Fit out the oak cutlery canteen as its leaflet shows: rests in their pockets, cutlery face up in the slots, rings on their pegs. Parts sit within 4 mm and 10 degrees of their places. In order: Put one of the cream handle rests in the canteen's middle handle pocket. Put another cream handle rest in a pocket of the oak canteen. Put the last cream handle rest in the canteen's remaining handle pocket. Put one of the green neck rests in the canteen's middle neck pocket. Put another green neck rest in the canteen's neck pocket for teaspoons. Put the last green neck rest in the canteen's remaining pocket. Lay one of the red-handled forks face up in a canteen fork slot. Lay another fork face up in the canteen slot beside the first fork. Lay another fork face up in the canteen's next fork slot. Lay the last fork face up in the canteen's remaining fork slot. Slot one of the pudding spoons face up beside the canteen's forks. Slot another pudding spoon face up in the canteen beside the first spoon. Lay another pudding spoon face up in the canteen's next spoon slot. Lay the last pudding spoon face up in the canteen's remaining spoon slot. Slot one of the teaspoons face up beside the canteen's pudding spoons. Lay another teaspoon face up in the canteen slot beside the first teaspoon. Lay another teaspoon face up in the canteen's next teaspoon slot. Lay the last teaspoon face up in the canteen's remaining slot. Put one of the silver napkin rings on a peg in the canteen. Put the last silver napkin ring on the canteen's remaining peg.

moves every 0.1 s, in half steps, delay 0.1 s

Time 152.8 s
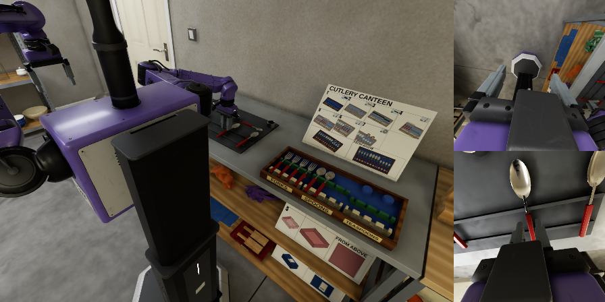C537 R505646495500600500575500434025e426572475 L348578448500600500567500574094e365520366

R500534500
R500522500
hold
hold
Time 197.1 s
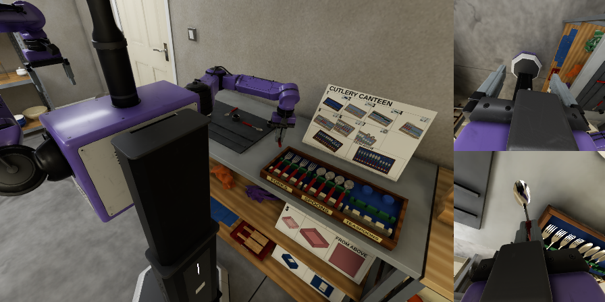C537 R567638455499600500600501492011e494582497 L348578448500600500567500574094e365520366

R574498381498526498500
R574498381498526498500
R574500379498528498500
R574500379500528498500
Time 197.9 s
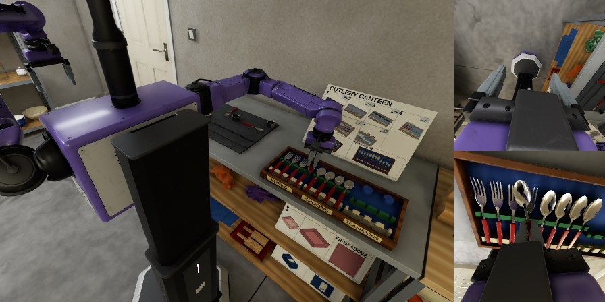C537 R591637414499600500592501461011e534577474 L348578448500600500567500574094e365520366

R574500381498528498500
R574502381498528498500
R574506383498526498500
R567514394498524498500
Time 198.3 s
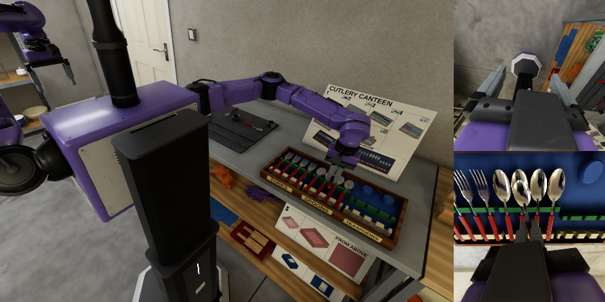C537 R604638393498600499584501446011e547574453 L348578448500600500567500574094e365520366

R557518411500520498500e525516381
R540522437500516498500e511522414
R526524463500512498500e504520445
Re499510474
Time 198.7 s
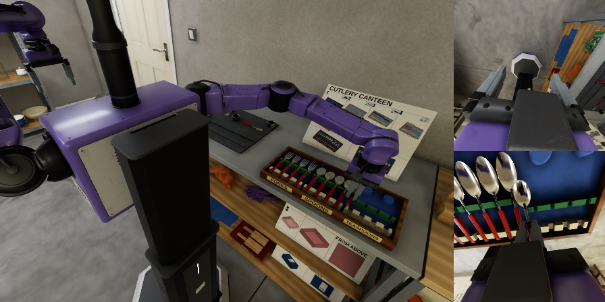C537 R614640376498600499577501436011e552575432 L348578448500600500567500574094e365520366

R506508497498502498500
hold
hold
R500500500
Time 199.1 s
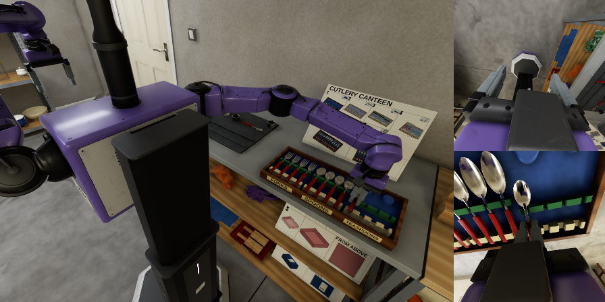C537 R615642375499600499575500434011e552576429 L348578448500600500567500574094e365520366

R500502500
R500510500
R500516500
R500520500
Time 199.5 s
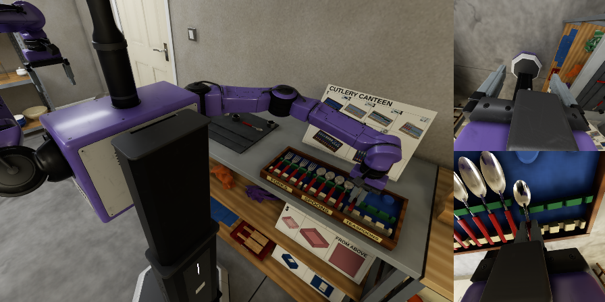C537 R615643375499600499575500434011e552577429 L348578448500600500567500574094e365520366

R502520500
R500518500
R500516500
R500514500
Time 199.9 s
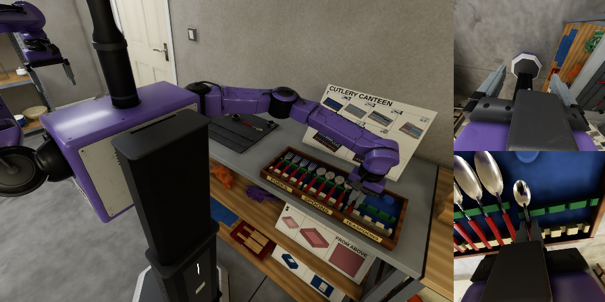C537 R615647375499600499575500434011e552578428 L348578448500600500567500574094e365520366

R500510500
hold
hold
hold
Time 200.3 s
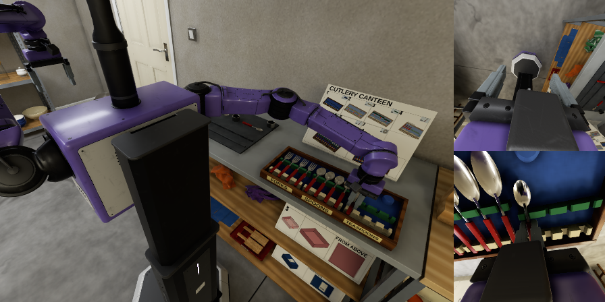C537 R615648375499600499575500434011e552579428 L348578448500600500567500574094e365520366

R500500500500500500514
hold
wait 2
R500496500
R500484500
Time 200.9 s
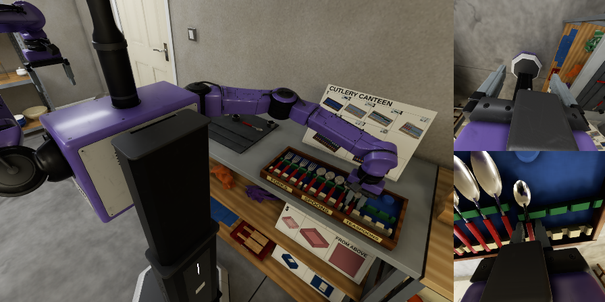C537 R615648375499600499575500434025e552579428 L348578448500600500567500574094e365520366

R498470500500498500500
R495458509502492500500
R486456524502482500500
R473460549502470500500
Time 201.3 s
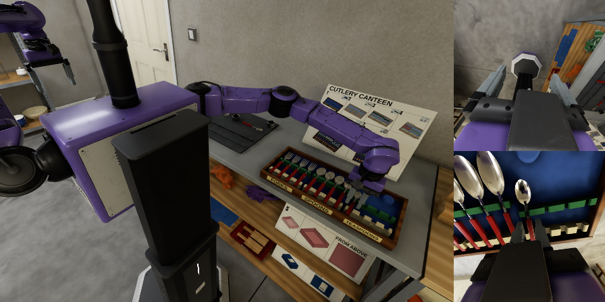C537 R615645375499600499576500435025e552577429 L348578448500600500567500574094e365520366

R460468573500460502500
R451480590500454502500
R448490596500452502500
R446496596500450502500
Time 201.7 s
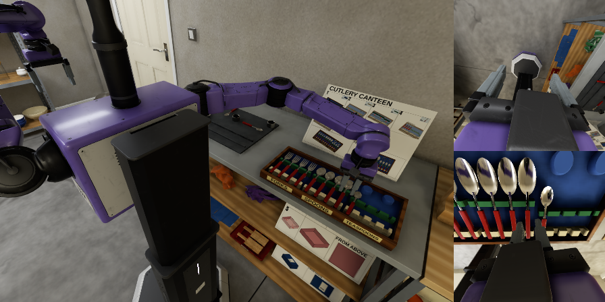C537 R610638385500600499588500452025e550573444 L348578448500600500567500574094e365520366

R446500596500450502500
R446500596500452502500
R446500598502452502500
R446500598502452502500
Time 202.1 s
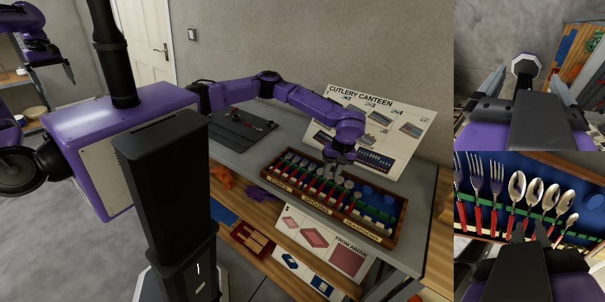C537 R601638402500600499598500479025e542574462 L348578448500600500567500574094e365520366

R448500598502452502500
R446502598500452502500
R446502596500452502500e427518572
R446502596500450502500
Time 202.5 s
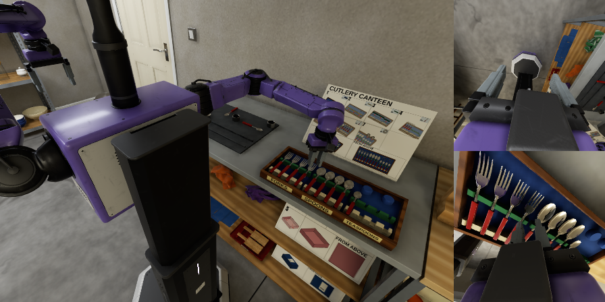C537 R592638419500600499600500507025e531578477 L348578448500600500567500574094e365520366

R446500598502450502500
R448498598502450502500
R448500598502452502500
R446500598502452502500
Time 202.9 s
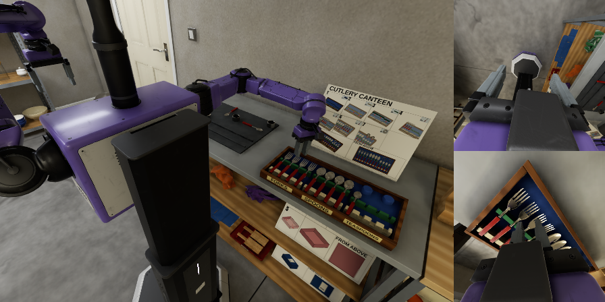C537 R582638435500600499593500536025e517581488 L348578448500600500567500574094e365520366

R446502598502452502500
R446500598500452502500
R448500598500452502500
R448500596500452502500e410510520
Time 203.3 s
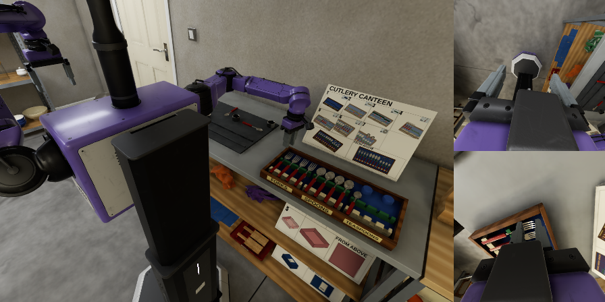C537 R573638452500600499579501561025e501583495 L348578448500600500567500574094e365520366

R448500596502452500500e411512514
R448500596502452500500e413510509
R448500596502452502500e418508505
R448500596502452502500e424508500
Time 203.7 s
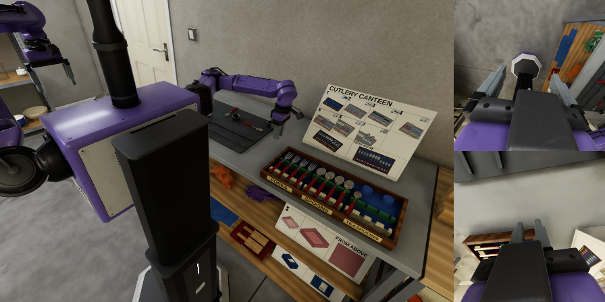C537 R565638467500600499561501579025e485585498 L348578448500600500567500574094e365520366

R448498596500452502500
R448500596500452500500
R446500596500452500500
R446500596502452502500e441506490
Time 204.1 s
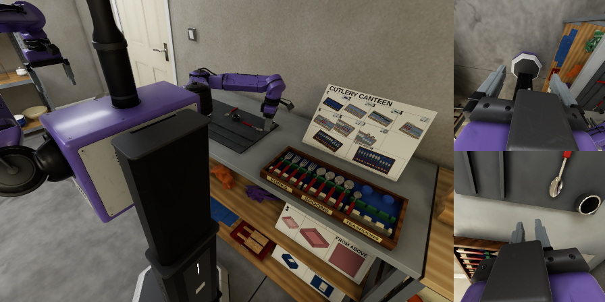C537 R555638486500600499533501594025e472586497 L348578448500600500567500574094e365520366

R448500596502452502500
R448500596502452502500
R448500596500452500500
R448500596500452500500
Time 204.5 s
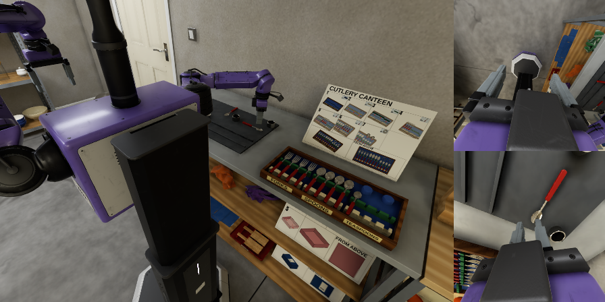C537 R546638502500600499504501600025e463586496 L348578448500600500567500574094e365520366

R448500596500452500500e471504491
R448500596502454500500e477506492
R448500596502454502500e483506494
R448500596502452502500e487500495
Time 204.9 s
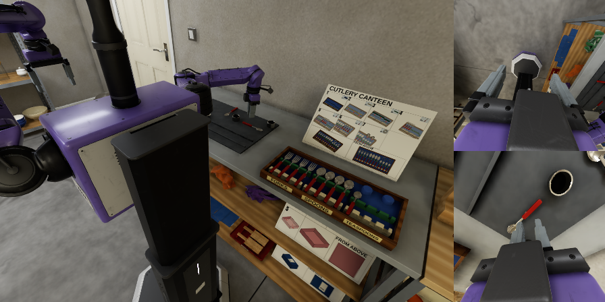C537 R537638519500600499476501597025e457587494 L348578448500600500567500574094e365520366

R448500596502452500500e492500497
R448502596502452500500e500502500
R448502596502452500500e504502502
R448504596500452500500e515504504
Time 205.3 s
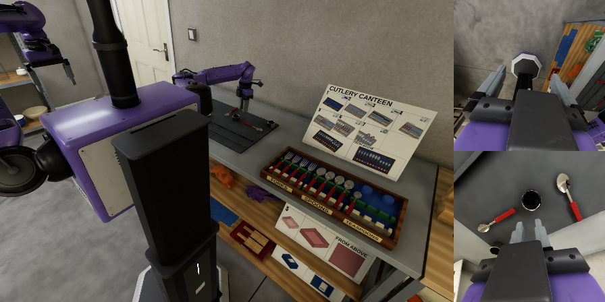C537 R528638536500600499449501586025e456587494 L348578448500600500567500574094e365520366

R448508594500454500500
R453514586502458500500
R462518573502464502500
R475520549502472502500
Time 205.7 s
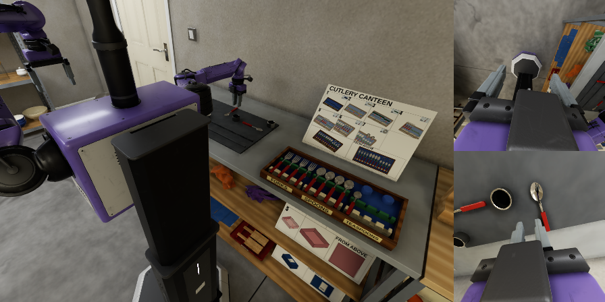C537 R520639550500600499430501571025e458587494 L348578448500600500567500574094e365520366

R485520530502480502500
R495514513502490500500
hold
R500500500
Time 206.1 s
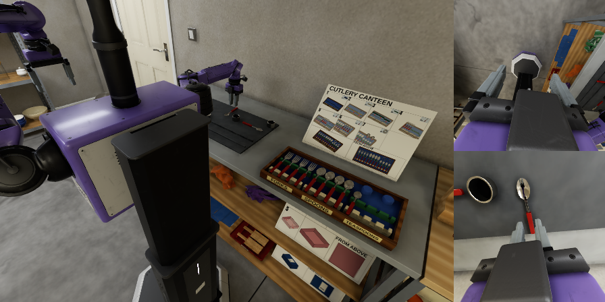C537 R515643559500600499418500558025e461588495 L348578448500600500567500574094e365520366

hold
hold
R498510496
R495524494
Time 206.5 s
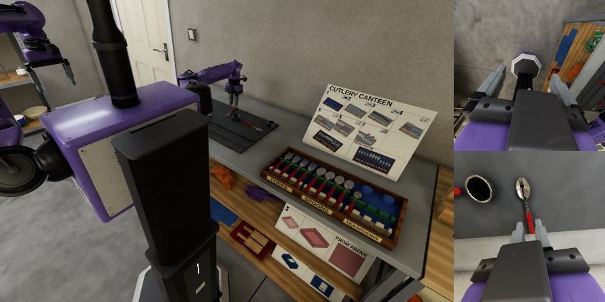C537 R515643559500600500418500558025e461588495 L348578448500600500567500574094e365520366

R495540494e497528494
R498546496e501532494
R500542498
R502530500
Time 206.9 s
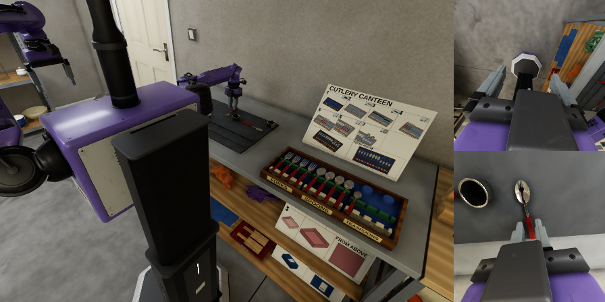C537 R515649558500600500418500558025e461592494 L348578448500600500567500574094e365520366

R502516500
hold
hold
hold
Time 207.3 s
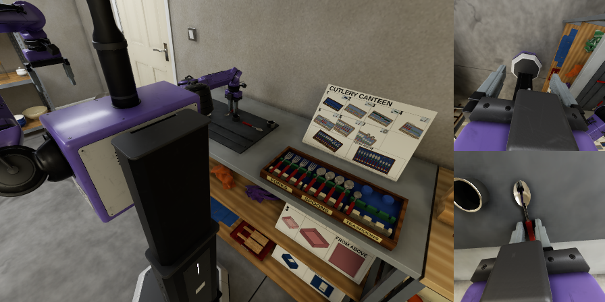C537 R515653558500600500418500558025e461594494 L348578448500600500567500574094e365520366

R500498500500500500475
hold
hold
hold
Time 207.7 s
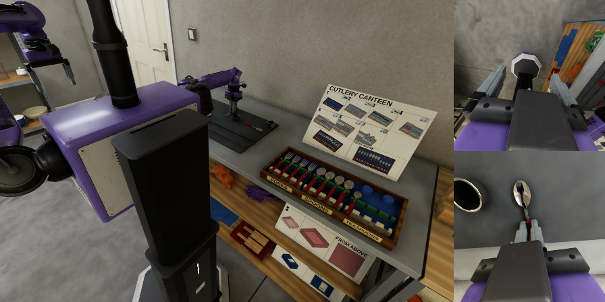C537 R515653558500600500418500558011e461594494 L348578448500600500567500574094e365520366

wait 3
R500490500
R500478498
R500458498
R500442498500502500500
R505434489500514500500e488464503
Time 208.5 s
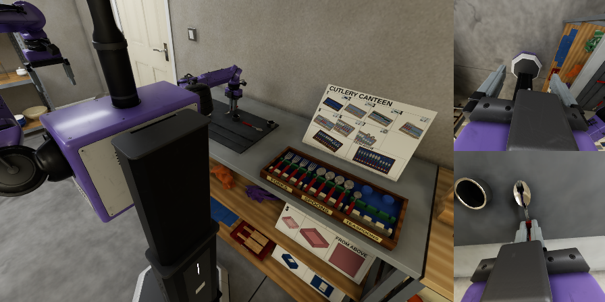C537 R515648558500600500418500558011e461592494 L348578448500600500567500574094e365520366

R509436475500526500500e484468502
R521448453500538500500e477478496
R529460435500544500500
R536476422498546500500
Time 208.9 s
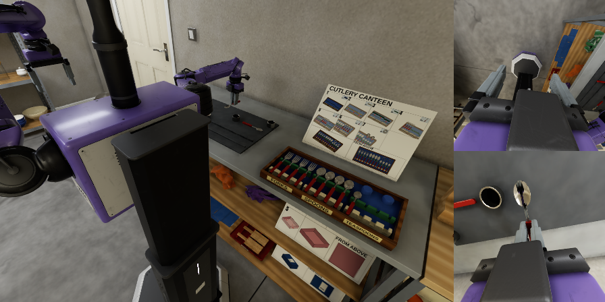C537 R517638553500600501429500570011e458587494 L348578448500600500567500574094e365520366

R539486415498546500500
R541494413498546500500e485496496
R541498413498548500500e487498495
R541500413498548500500e496502498
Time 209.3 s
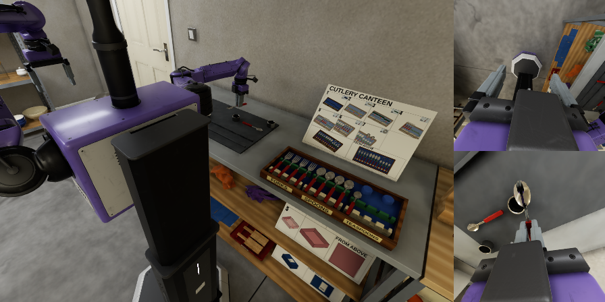C537 R524635539500600501450500587011e454584493 L348578448500600500567500574094e365520366

R541500413498548500500e496498498
R541500413498548500500e500500500
R541500413498548500500e504500502
R539500413498548500500
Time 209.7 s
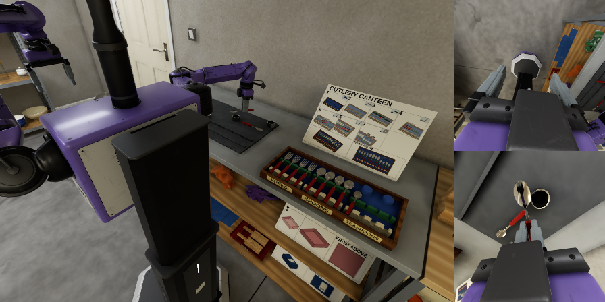C537 R531635524500600500477500597011e453584493 L348578448500600500567500574094e365520366

R541500413500548500500
R539500413500546500500
R541498413500546500500e521500508
R541498413498546500500
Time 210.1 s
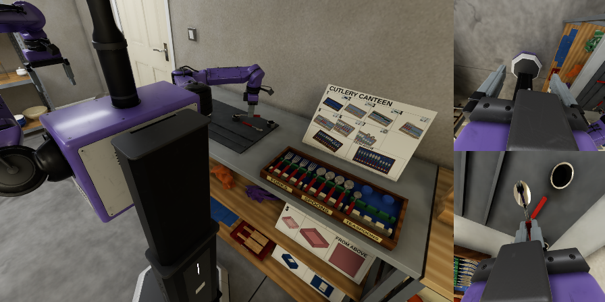C537 R537635511500600500502500600011e455583494 L348578448500600500567500574094e365520366

R541500415498548500500
R539500415498548500500
R539500415498548500500
R539498413498548500500e545500511
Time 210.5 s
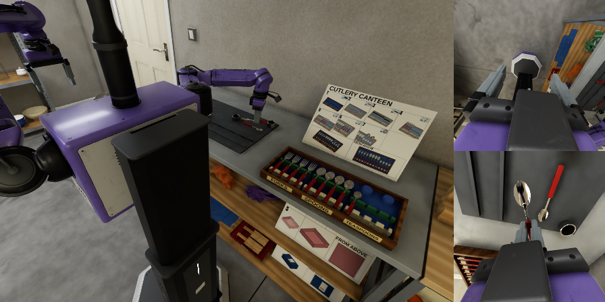C537 R545635495499600500534500594011e461583496 L348578448500600500567500574094e365520366

R541500413500548498500
R541500413500546498500
R541500415500546498500
R539500415498546500500
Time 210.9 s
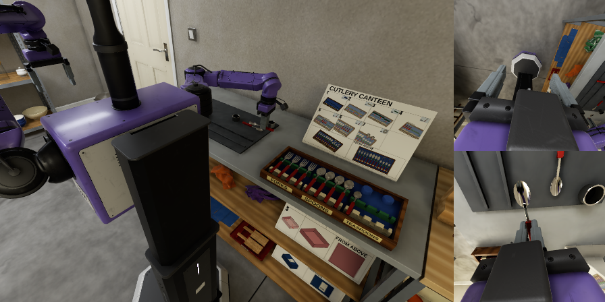C537 R552635480500600500559500581011e469582497 L348578448500600500567500574094e365521366

R539500413498548500500e569498503
R539498413498548500500e570500500
R541498415500548498500e576500496
R541500415500548500500e574496496
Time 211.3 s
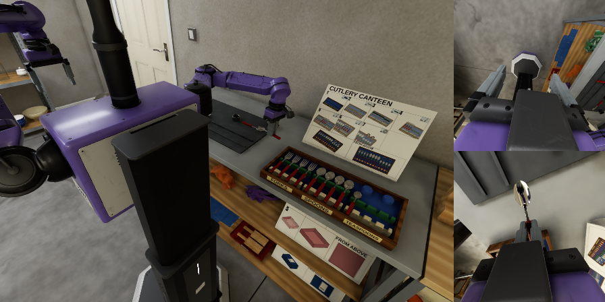C537 R559635465499600500579501561011e480581498 L348578448500600500567500574094e365520366

R541500415500546500500
R541498413498546500500
R539498413498546498500
R539498413498548498500
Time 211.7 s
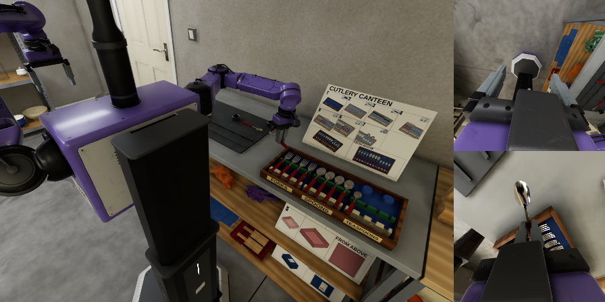C537 R566635450499600500593501537011e494580497 L348578448500600500567500574094e365520366

R539500415500548498500
R539500415500548500500
R541500413500548500500
R541498413498548498500
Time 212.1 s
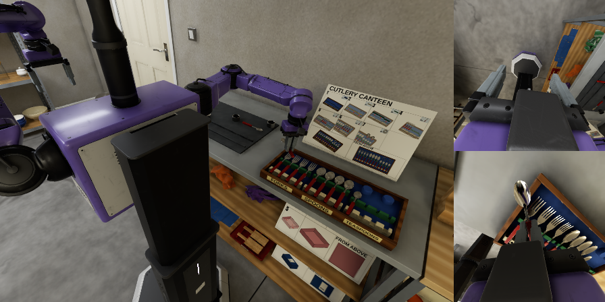C537 R573635436499600500600501508011e509578492 L348578448500600500567500574094e365520366

R541498413498546498500
R539500415498546498500
R539500415500546500500
R541502415500548498500
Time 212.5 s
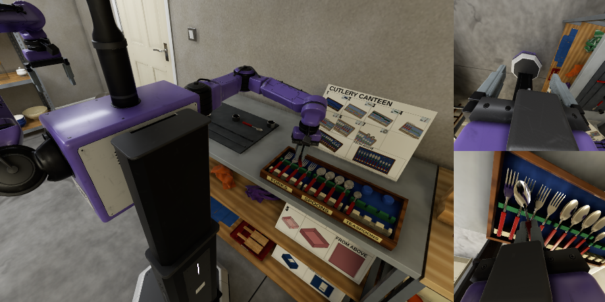C537 R580635421499600499598501480011e522577484 L348578448500600500567500574094e365520366

R541502415498548498500
R541506415498548498500
R539508417498546498500
R534514424500542498500
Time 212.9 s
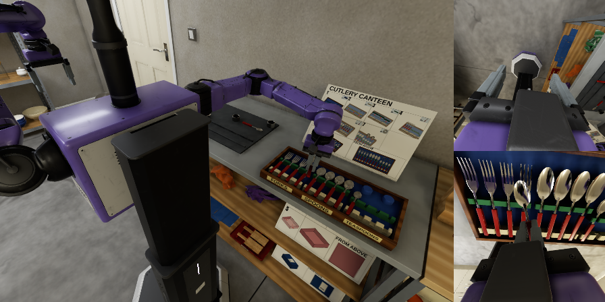C537 R587636406499600499588501453011e534577474 L348578448500600500567500574094e365520366

R529518437500536498500
R519520456500528500500
R511518475498518500500
R505512489498510500500
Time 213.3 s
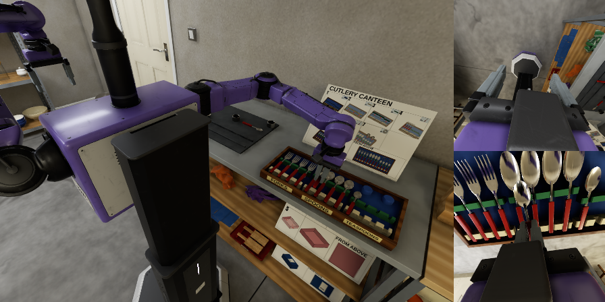C537 R592639396499600500577501436011e542577463 L348578448500600500567500574094e365520366

hold
hold
hold
B499500500
B492500500
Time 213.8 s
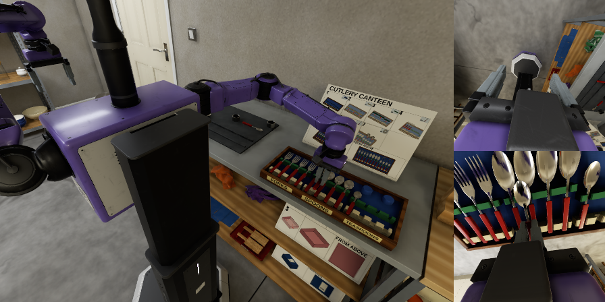C537 R592640395499600499575500434011e542577462 L348578448500600500567500574094e365520366

B478500500
B461500500
B448500499
B441500499
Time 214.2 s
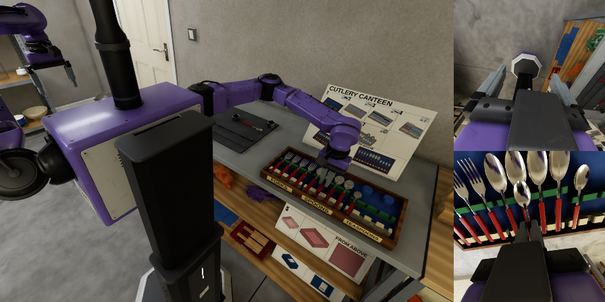C537 R597640391500600498575499434011e548577457 L352579444501600499567500575094e371520361

B440500499
B444500499
B453500499
R496498504500500498500 B466500500
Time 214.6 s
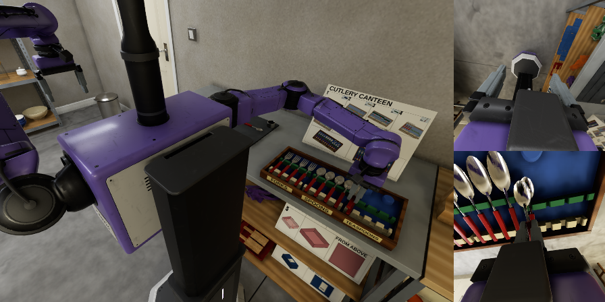C537 R616641374499600499575500434011e566577441 L372577427500600500567500574094e388520345

R496498502 B482500500
hold
hold
hold
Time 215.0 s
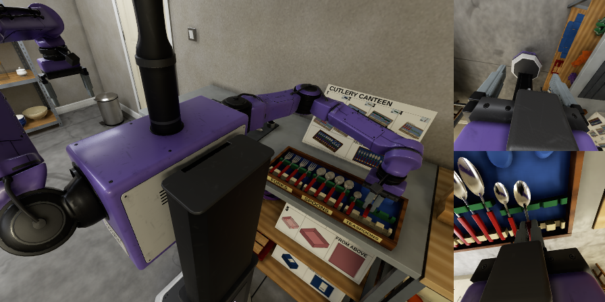C537 R623641367499600499575500433011e573577435 L379577421499600500567500574094e395520339

hold
hold
hold
hold
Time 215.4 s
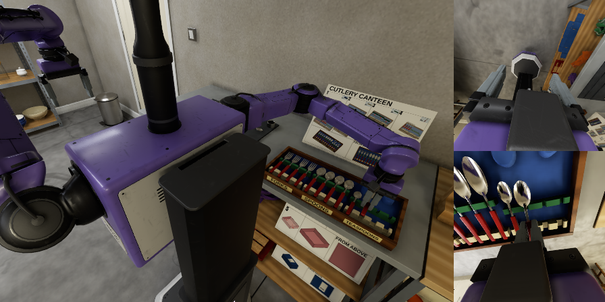C537 R622640368499600499575500434011e572577435 L378578421500600500567500574094e395520339

hold
hold
hold
hold
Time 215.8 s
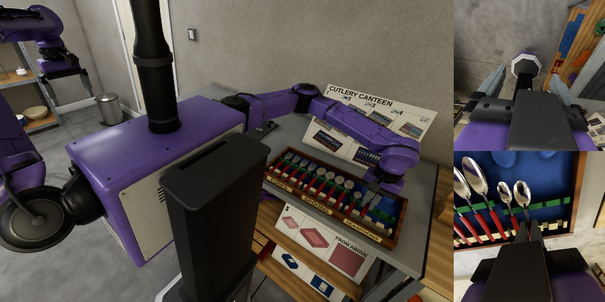C537 R622640368499600499575500434011e572577435 L378578422500600500567500574094e395520339

R502502502506500495500
R505506506511498491500
R504518504
R502530502
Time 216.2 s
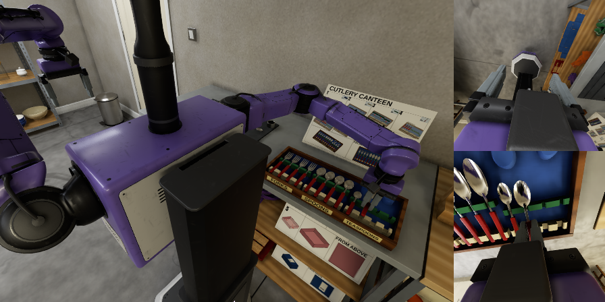C537 R622641368502600501575500434011e572577435 L378578421500600500567500574094e395520339

R502534500502500498500
R500528500
R500520500
R500518500
